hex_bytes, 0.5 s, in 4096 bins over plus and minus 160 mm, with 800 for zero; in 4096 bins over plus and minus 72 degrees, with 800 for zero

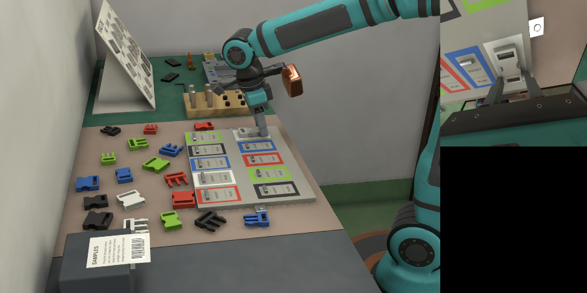R 106 586 1212, 24 97 1, -14 2 99, 43. Camera 614, 0 47 88, 100 1 0

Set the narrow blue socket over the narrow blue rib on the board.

7F47D46BE7F78097B98F5
